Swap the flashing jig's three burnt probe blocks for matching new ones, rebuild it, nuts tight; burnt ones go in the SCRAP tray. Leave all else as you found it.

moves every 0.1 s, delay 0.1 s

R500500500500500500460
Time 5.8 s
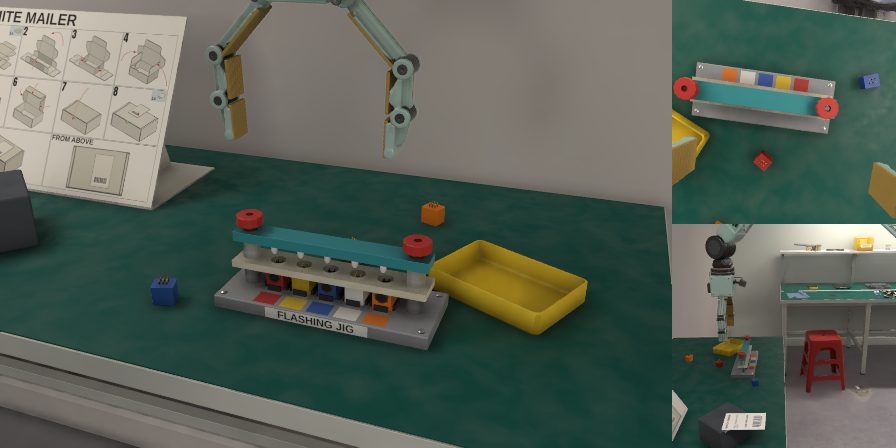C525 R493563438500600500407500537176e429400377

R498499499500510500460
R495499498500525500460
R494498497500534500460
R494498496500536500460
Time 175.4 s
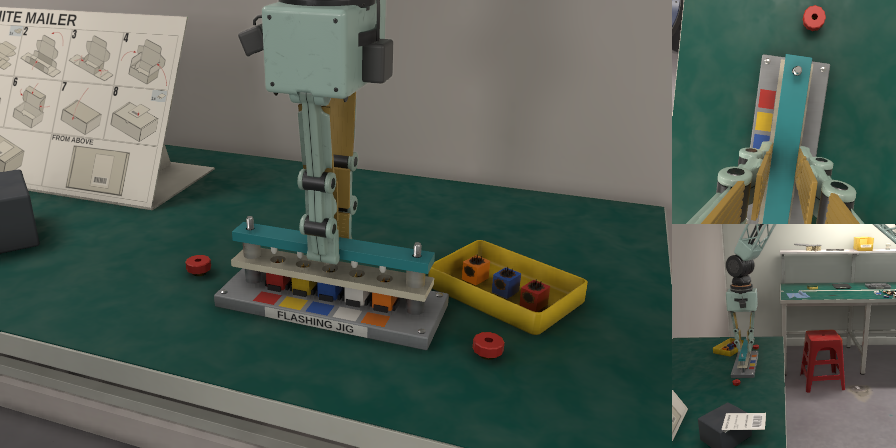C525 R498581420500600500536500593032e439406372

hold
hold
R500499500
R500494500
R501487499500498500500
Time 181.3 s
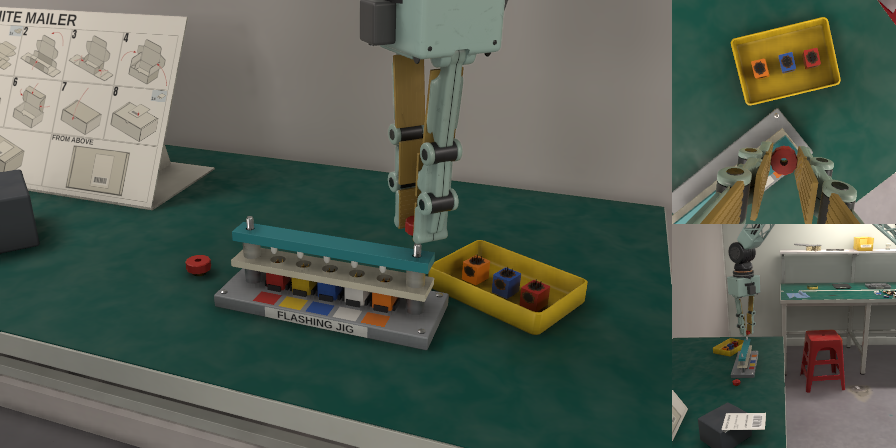C525 R520571411500600499539499408028e447407363

hold
hold
hold
hold
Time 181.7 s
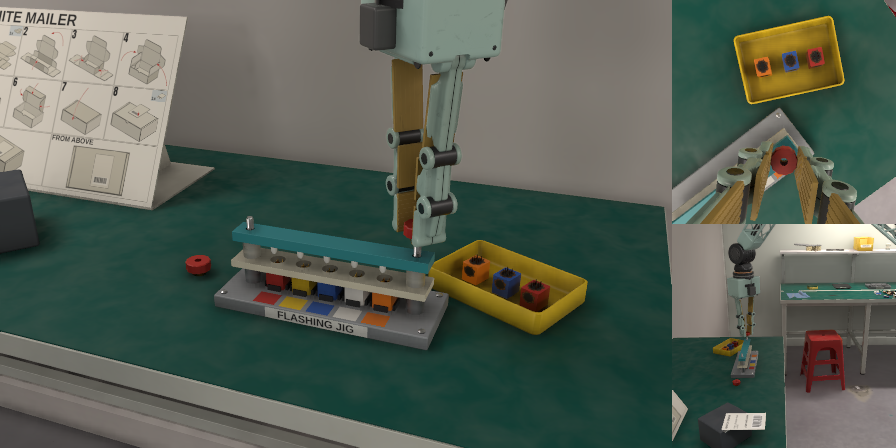C525 R521572411500600500539500408028e448408363

R500502500
R500505500
R500507500
R500507500
R500507500
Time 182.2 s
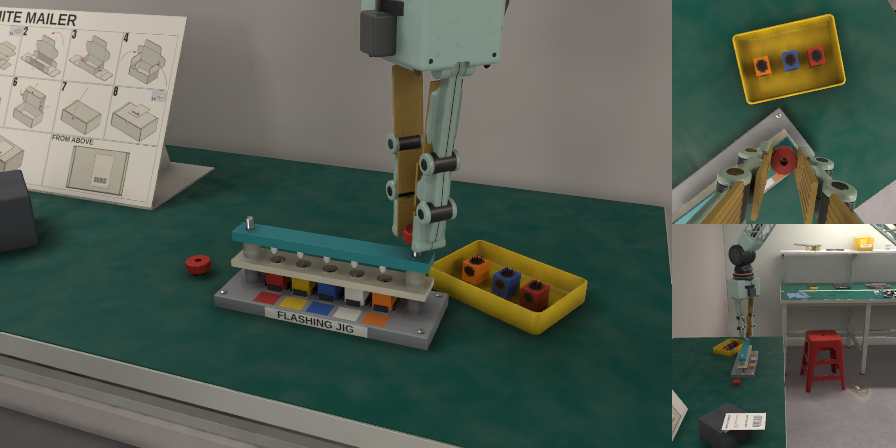C525 R521574411500600500539500408028e449409363

R500506500
hold
R500503500
hold
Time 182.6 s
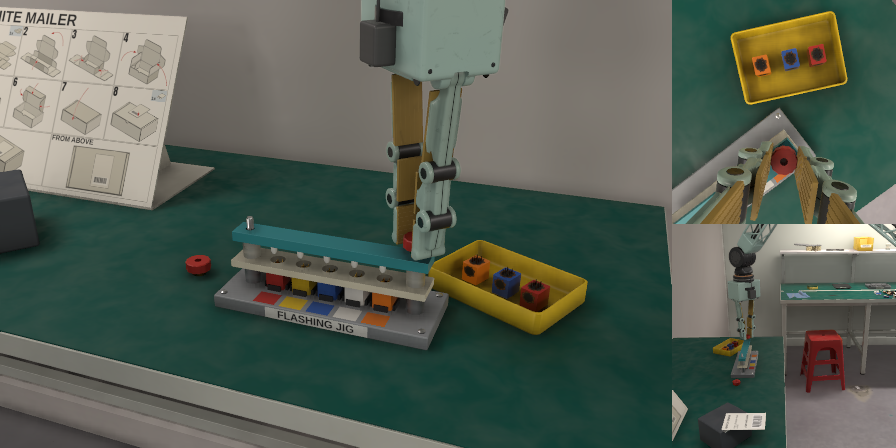C525 R521576411500600500539500408028e449410364

hold
R500503500500516500500
R500503500500533500500
R500503500500540500500
R500503500500541500500
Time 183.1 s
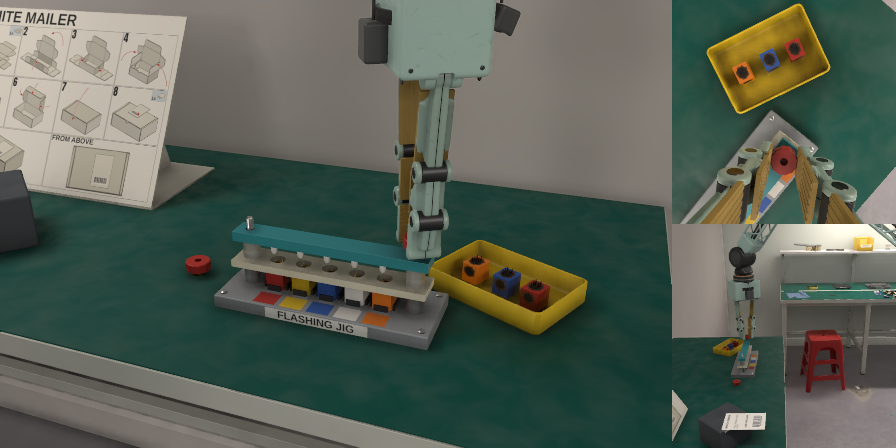C525 R521576411500600500509500400028e449410364

R500503500500540500500
R500503500500540500500
R500503500500540500500
R500503500500540500500
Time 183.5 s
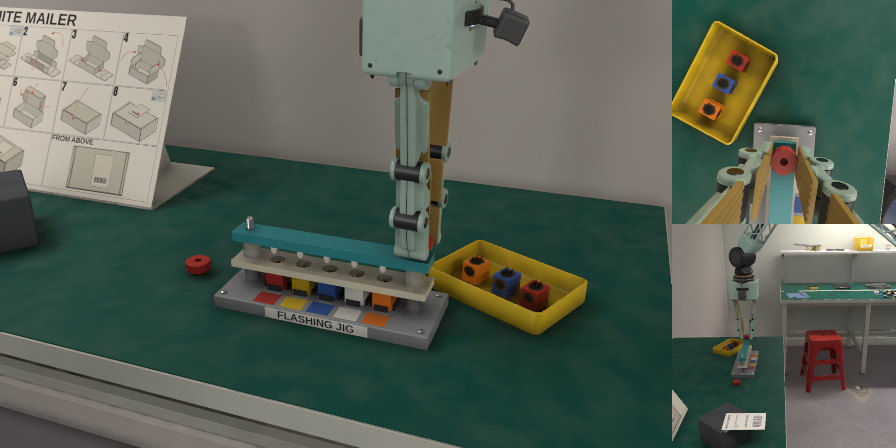C525 R521576411500600500450500413028e449410364

R500503500500540500500
R500503500500540500500
R500503500500540500500
R500503500500540500500
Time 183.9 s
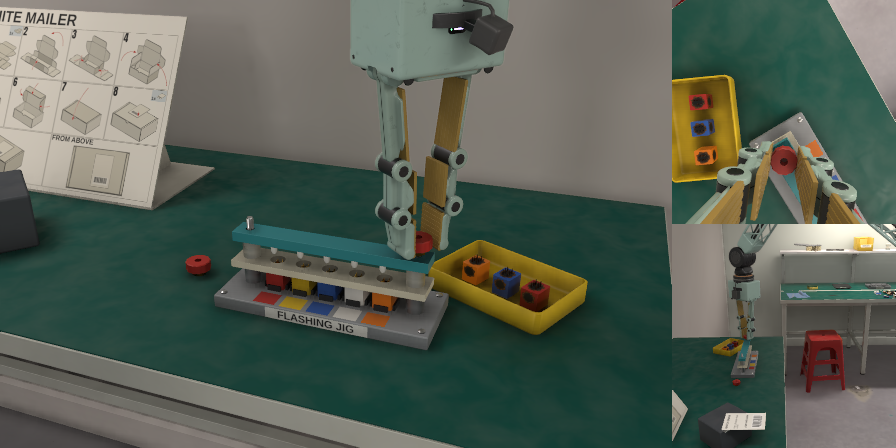C525 R521576411500600500410500457028e449410364

R500503500500541500500
R500503500500541500500
R500503500500540500500
R500503500500540499500
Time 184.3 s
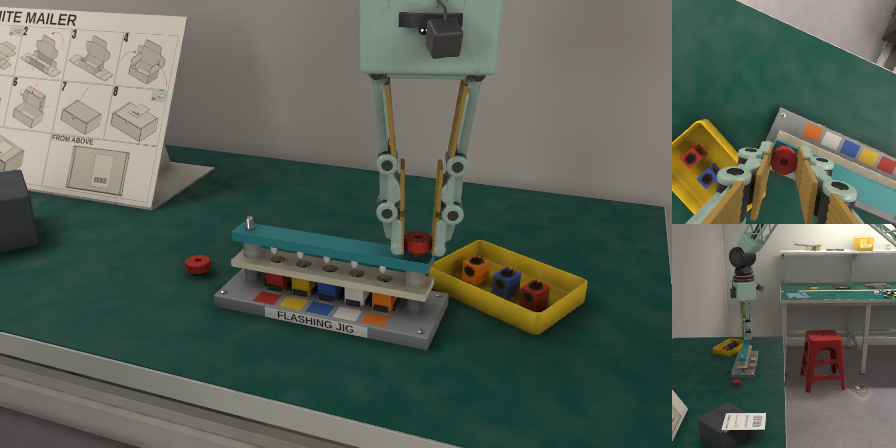C525 R521576411500600500401500517028e449410364

R500503500500540500500
R500503500500540500500
R500503500500540500500
R500503500500540500500
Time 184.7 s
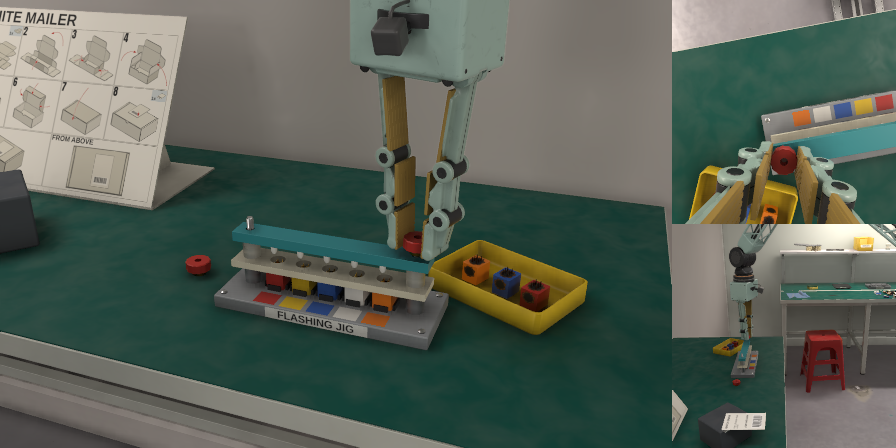C525 R520576411500600500428500570028e449410364

R500503500500540500500
R500503500500540500500
R500503500500540500500
R500503500500541500500
